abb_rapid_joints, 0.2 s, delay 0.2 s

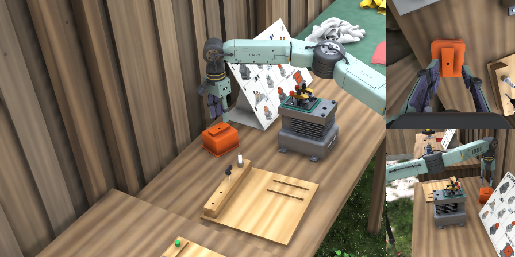R joints 3 105 -94 55 -75 95 -42, 818 280 137, -1 0 -100, -100 -8 1, 44. Torso joints 618. Base. Camera -441 1065 1088, 73 -39 -56, -53 -84 -11
MoveAbsJ [3.0,104.6,-94.5,55.5,-74.8,95.2,-41.9], vmax, fine, tool0;
g_MoveTo 43.7;
Set_torso [618.1];
Set_base [0.0,0.0,0.0];

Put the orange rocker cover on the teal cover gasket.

MoveAbsJ [2.1,102.9,-95.7,55.4,-76.5,92.6,-40.8], vmax, fine, tool0;
